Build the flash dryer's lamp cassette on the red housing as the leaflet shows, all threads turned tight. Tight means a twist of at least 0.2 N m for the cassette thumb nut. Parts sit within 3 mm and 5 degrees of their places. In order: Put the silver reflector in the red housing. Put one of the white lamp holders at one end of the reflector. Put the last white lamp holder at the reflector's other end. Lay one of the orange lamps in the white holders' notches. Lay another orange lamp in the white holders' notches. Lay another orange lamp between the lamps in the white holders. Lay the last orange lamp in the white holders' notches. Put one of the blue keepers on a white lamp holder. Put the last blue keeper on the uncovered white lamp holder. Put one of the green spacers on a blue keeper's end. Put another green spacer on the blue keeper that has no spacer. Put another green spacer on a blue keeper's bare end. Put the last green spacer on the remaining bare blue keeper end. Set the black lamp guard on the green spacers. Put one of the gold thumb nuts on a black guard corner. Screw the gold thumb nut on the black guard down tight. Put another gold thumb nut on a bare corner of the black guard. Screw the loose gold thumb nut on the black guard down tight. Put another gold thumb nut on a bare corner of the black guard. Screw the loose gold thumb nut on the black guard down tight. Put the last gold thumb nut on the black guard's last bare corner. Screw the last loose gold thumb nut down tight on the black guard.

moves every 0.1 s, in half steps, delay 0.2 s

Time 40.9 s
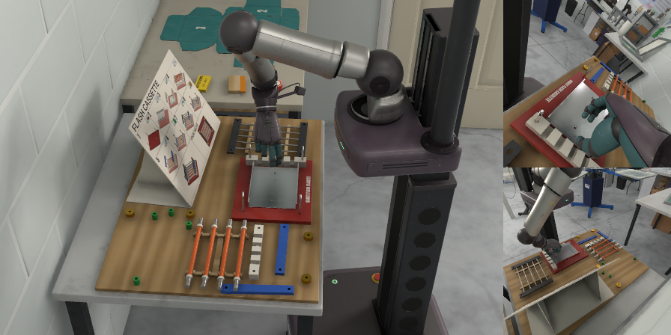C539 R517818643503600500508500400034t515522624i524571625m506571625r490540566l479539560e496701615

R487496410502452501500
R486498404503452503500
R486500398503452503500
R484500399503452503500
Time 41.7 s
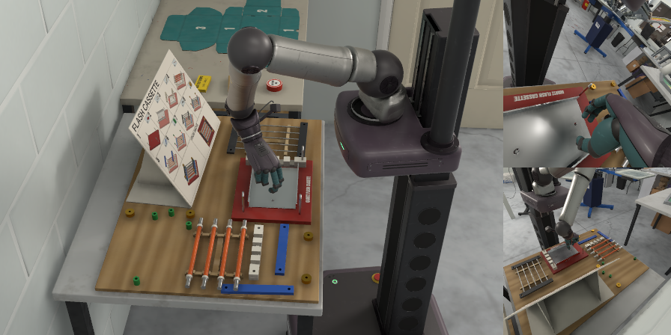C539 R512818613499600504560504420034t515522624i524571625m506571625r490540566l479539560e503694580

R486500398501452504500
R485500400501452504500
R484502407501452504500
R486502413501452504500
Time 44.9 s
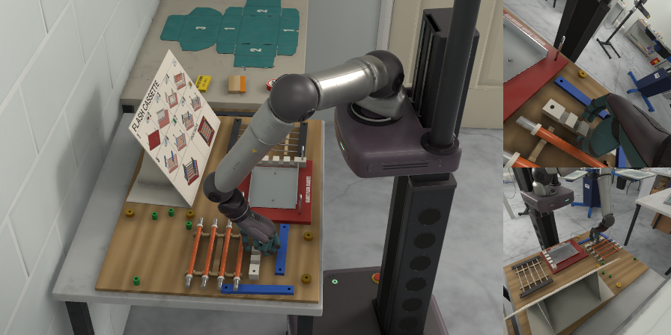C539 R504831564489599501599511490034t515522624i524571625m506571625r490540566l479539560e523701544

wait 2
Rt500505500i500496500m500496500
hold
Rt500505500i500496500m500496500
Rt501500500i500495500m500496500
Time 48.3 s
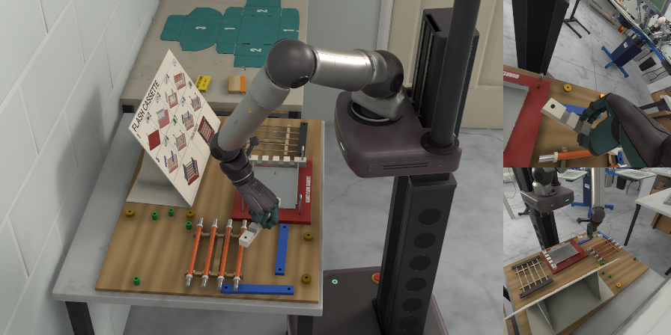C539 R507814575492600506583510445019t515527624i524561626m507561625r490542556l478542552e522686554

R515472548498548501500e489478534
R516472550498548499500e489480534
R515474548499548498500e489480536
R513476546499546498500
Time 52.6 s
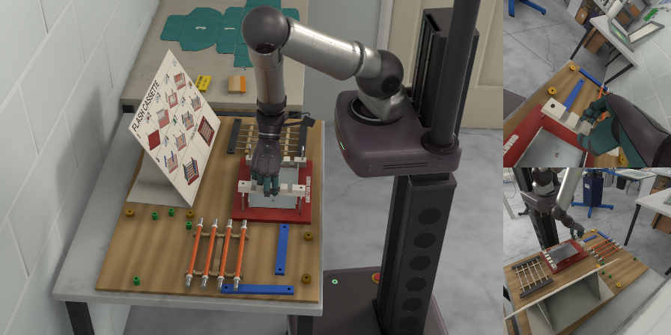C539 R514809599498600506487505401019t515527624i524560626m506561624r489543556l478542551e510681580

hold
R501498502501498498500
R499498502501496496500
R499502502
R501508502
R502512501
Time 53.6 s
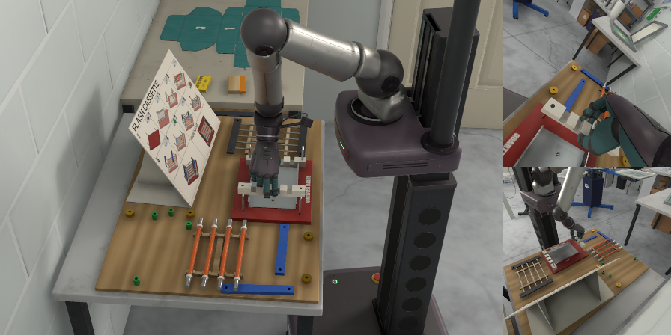C539 R514811599500600506489506401019t515527624i524560626m506561624r489543556l478542551e509682580

R500514500
R500514500
R502512501
R502512501
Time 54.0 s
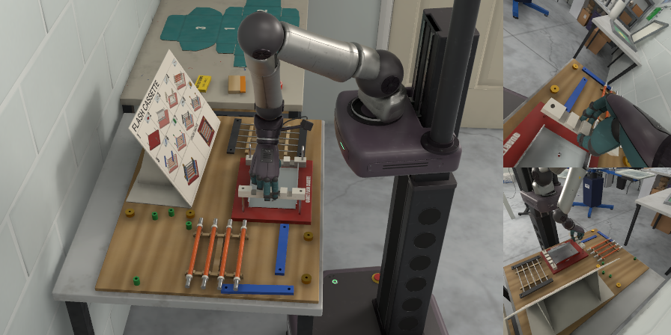C539 R514813599500600506489506401019t515527624i524560626m506561624r489543556l478542551e507684580

R502514501
R501514502
R502512501
R502512501
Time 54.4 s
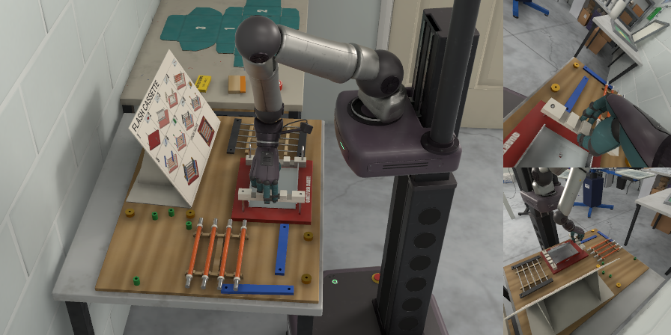C539 R514816599500600506489506401019t515527624i524560626m506561624r489543556l478542551e506687580

R502512501
R501512502
R501512502
R501514502
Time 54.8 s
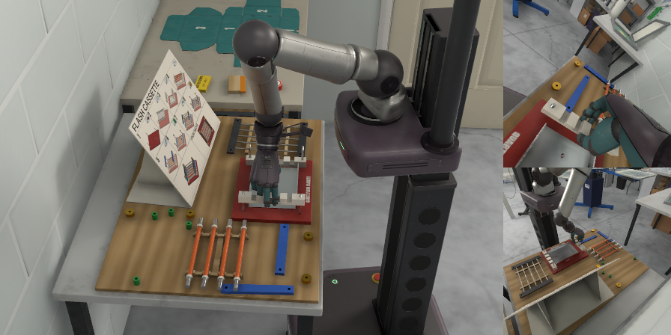C539 R514818599500600506489506401019t515527624i524560626m506561624r489543556l478542551e504689581

R502514501
R502514501
R502512501
R502512501
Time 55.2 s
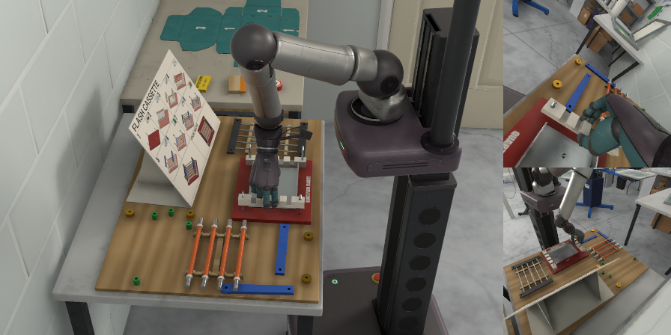C539 R514821599500600506489506401019t515527624i524560626m506561624r489543556l478542551e503692581

R502512499
R500512500
R501514502
R502514501
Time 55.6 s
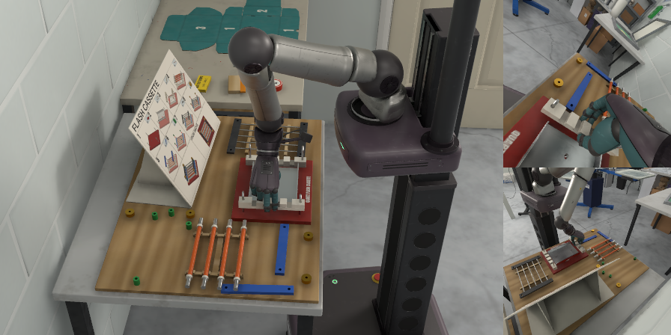C539 R514823599500600506489506401019t515527624i524560626m506561624r489543556l478542551e502694581

R502514501
R502512501e496516493
R501512502e496516493
R501512502e495514497
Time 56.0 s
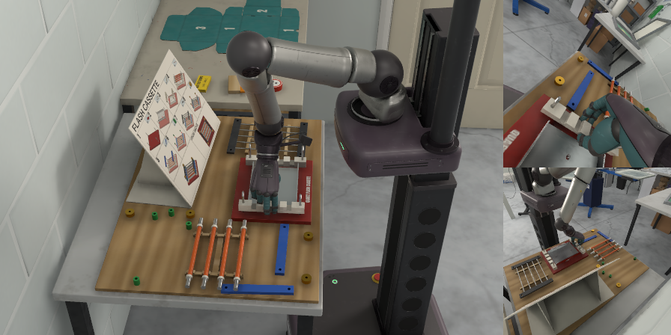C539 R514826599500600506489506401019t515527624i524560626m506561624r489543556l478542551e501697582

R501510502
hold
R502502501
hold
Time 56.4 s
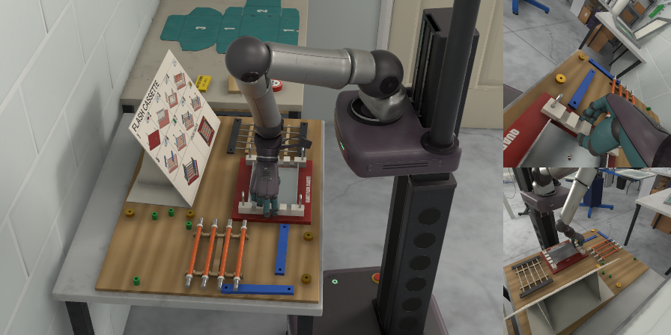C539 R514828599500600506489506401019t515527624i524560626m506561624r489543556l478542551e500699581

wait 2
Rt501512497i499494498m500494498
Rt501500500i500499500m500499500
Rt500498500i500502500m500502500
Rt500496500i500504500m500504500
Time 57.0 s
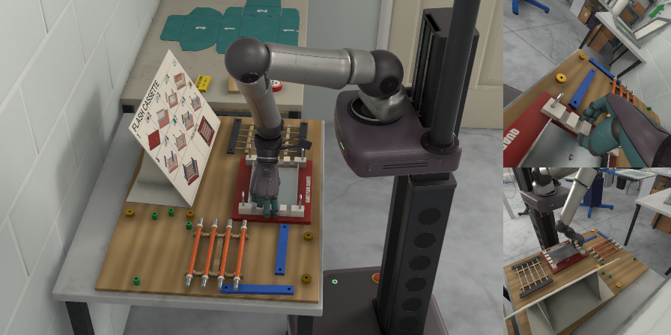C539 R514828599500600506489506401019t515527624i524561626m506561624r489543556l478542551e500700582

Rt500494500i500510500m500508500r500499502l500499501
Rt500496500r500500504l501498505
Rt500500499i499505500r500499504l501499504
Rt500502500m500502501l501498504
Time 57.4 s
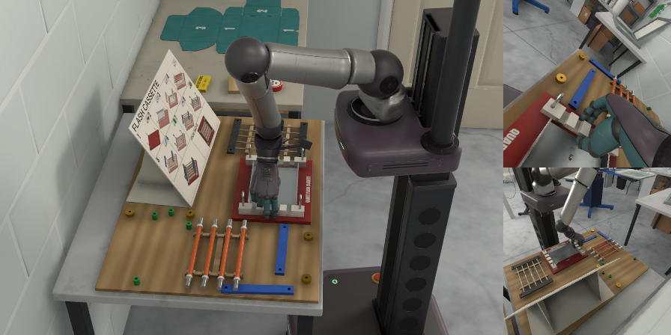C539 R514828599500600506489506401029t515522624i525566626m506565625r490543556l478541551e500700582

R502490501t500502500r501497504l501499504
R502474501r500498505l501500504
R492458494500506500500
R477448484500518500500r500500502
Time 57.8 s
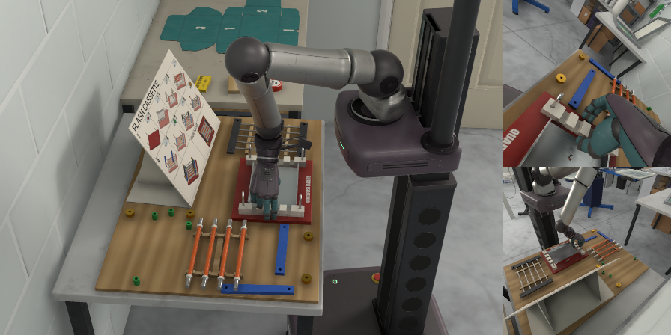C539 R514828599500600506489506401034t515522624i524571626m506570626r490541561l479539556e500699582

R464454477500528500500r500500501l500500501
R460466474500534500500
R460480474498538501500
R460488474498542501500
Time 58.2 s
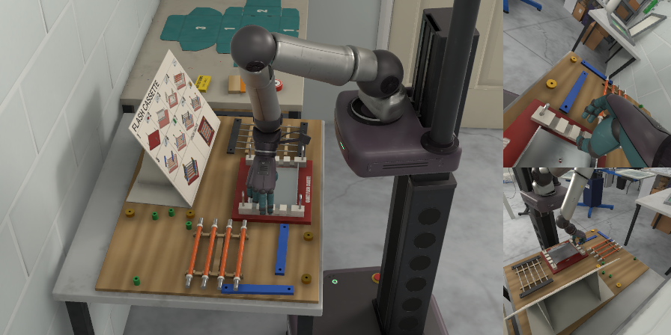C539 R511821597501600506481506402034t515522624i524571626m506570626r490540565l479539559e504691580

R461492473498544501500e514484490
R461492473498546501500e515484486
R459494472497546503500
R457496471499546502500
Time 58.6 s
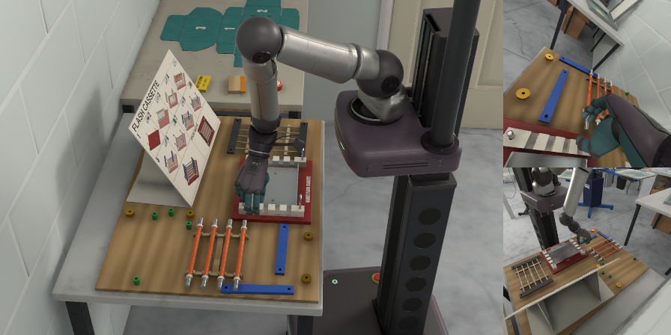C539 R504818592502600505459506409034t515522624i524571626m506570626r490540566l479539560e507686579

R452496470499546502500
R447496467499548502500
R445498466499548502500
R444498462499548502500
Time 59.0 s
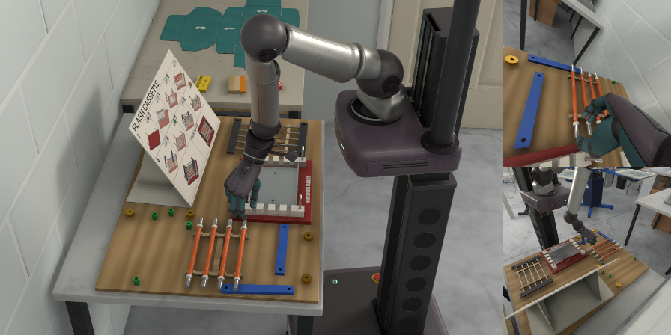C539 R496818587503600504436505423034t515522624i524571626m506570626r490540566l479539560e509683576

R444498462499546502500
R446498461499546502500e524496460
R448500463499546502500e525500456
R449500466499548502500e528504451
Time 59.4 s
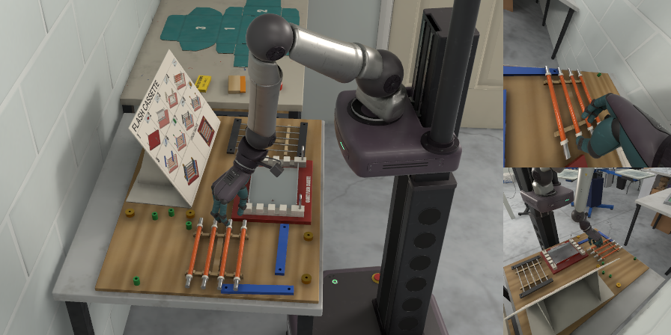C539 R486817581502600502418503443034t515522624i524571626m506570626r490540566l479539560e512681572

R452500470499548502500
R457500471499548502500
R459500472499546502500
R464502475499546502500
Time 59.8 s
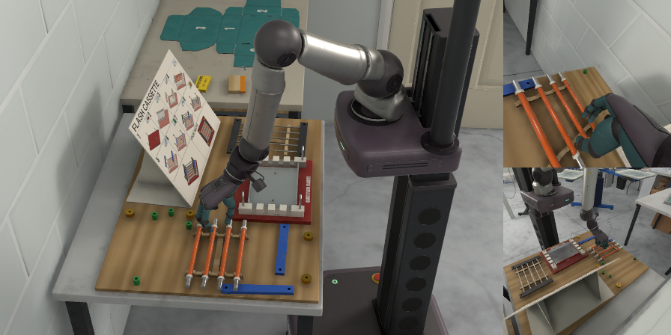C539 R478818574502600501405502468034t515522624i524571626m506570626r490540566l479539560e517682565

R464502475501542502500
R461504471501536502500
R458506470501528502500
R461512471501522502500
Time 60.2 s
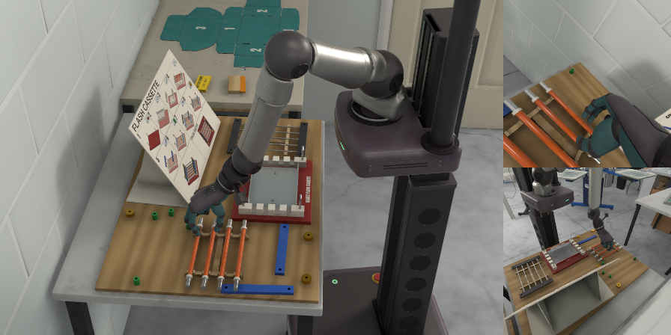C539 R471818570501600500400501494034t515522624i524571626m506570626r490540566l479539560e522684556

R469512479501514502500
R482508488
hold
hold
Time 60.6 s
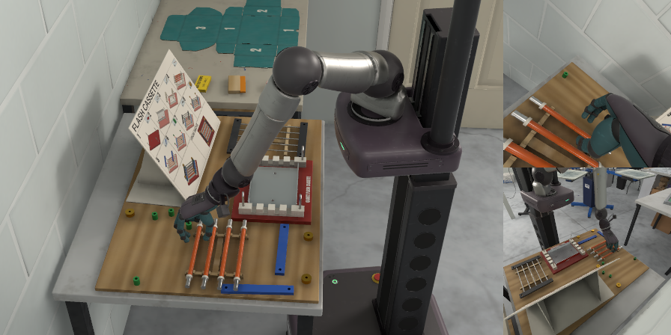C539 R464820565501600500400501509034t515522624i524571626m506570626r490540566l479539560e525689549

hold
R500508500498502501500t500505500i500494499m500494499
R500520500
R501528502t500505500i500494500m501494500
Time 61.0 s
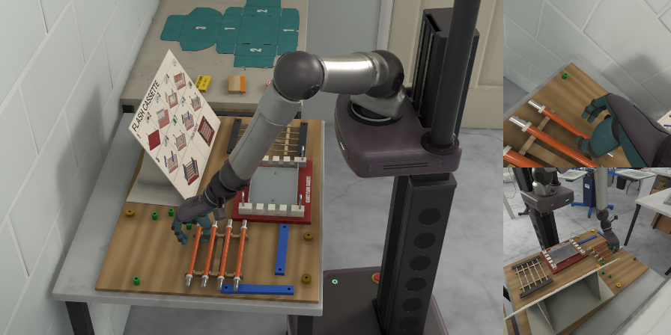C539 R463821564500600500400500510033t515523624i524571626m506570626r490540566l479539560e526690548

R501530502t500504500
R502530501501500502500i500499500m500499500
R502532501t501510498i499495499m499495498r500501498l500500498
R502532501t500502499i500498499m500498499r500501500l501500500
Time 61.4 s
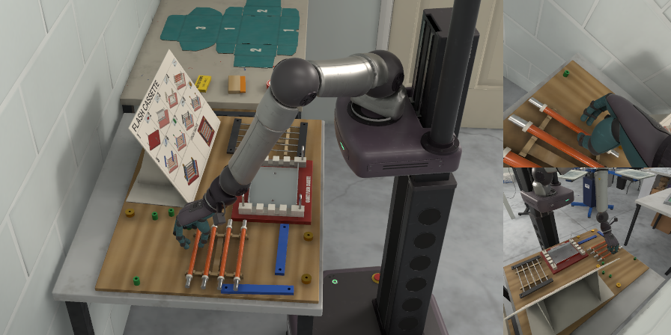C539 R463825564500600500401500511020t515529624i524564626m507563626r490540566l479539560e524693547

R501530502t500499500i500501500m500501500r500500501
R501522502t499496501l500500501
Rm500502501
hold
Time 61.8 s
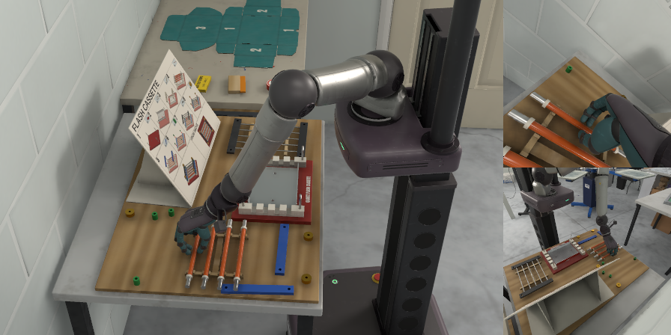C539 R463831564500600500401500510016t515532624i523562625m506562625r490540566l479539559e523699546

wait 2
Rt500505500i500496500m500495500
hold
Rt500505500i500496500m500495500
Rt500504500i500496500m500495500
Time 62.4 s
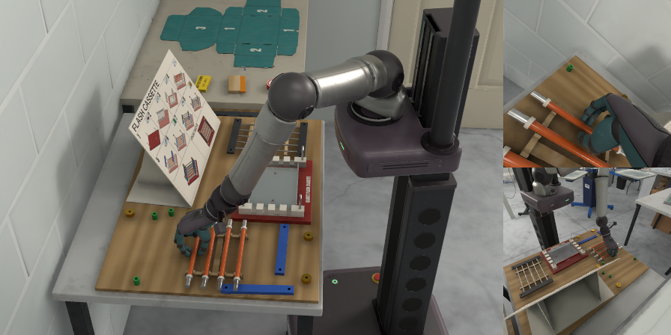C539 R462832564499600500401499510017t515531624i523563625m506562625r490540566l478539560e523700545

Rt500499500i500496500m500495500
Rt500499500i500496500m500499499
Ri500495500
Ri500495500
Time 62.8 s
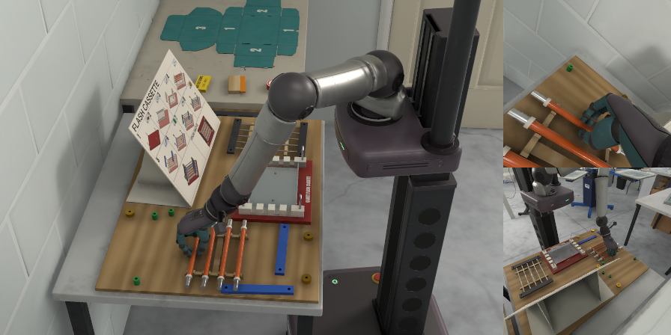C539 R462832564499600500401499510008t515534625i524558625m506557626r490540566l478539560e523700545

Rt500505498i500499499m500497499
Rt501510497i499497498m500495499r500500498l501500498
Rt501515495i498495497m500493497r500500497
Rt501513496r500500497l501500497
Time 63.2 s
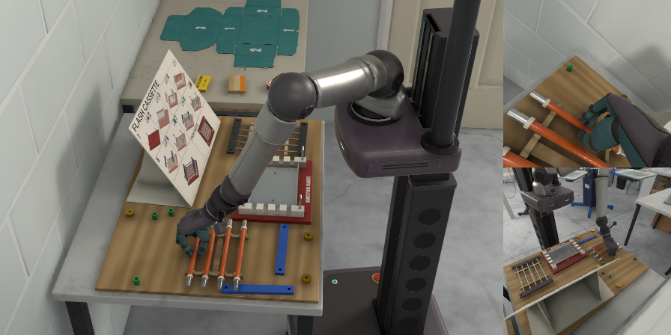C539 R462832564499600500401499510008t515533625i524555626m506557625r490540566l478539560e523700545

Ri499494498m499494497r500500497
Ri500497499m499497499r500500497l501500497
R502488501r500500497
R502472501t500497502i501499501m500500502r500500504l500500504
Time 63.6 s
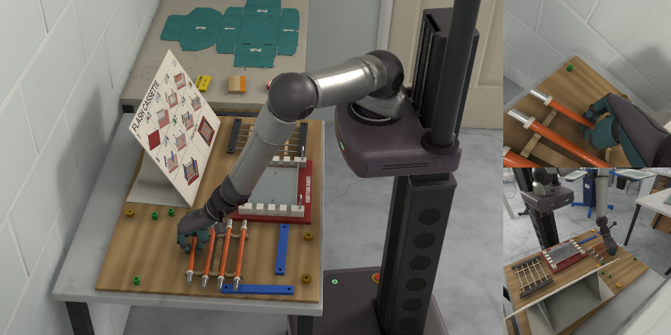C539 R462832564499600500401500510000t515543622i523552624m506552623r490540563l479539557e523700545

R511454511499500498500m501499502
R530442525499496496500t500499502i500498501
R552434546500496492500t500502501
R571430561499494490500t500499500i499500500
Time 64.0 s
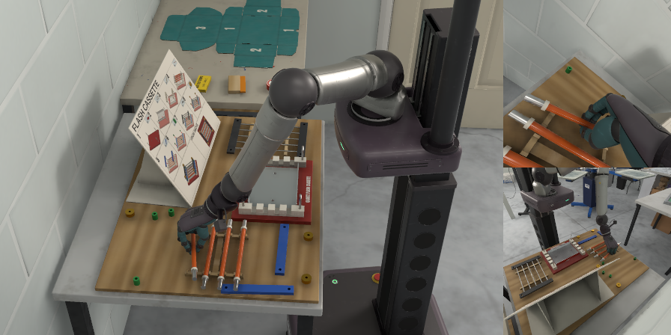C539 R463828564500600500401500510000t515540623i524552625m506551625r490540565l479539559e524697546

R580428573499496490500t500504498i499497498m499497498l500500499
R586430578499498490500t501509496i499495497m499495497r500500497l500500497e511410570
R587436582499500490500t501512496i499495498m499494497e513418571
R590444585499500488500r500500497l501500497e511426576
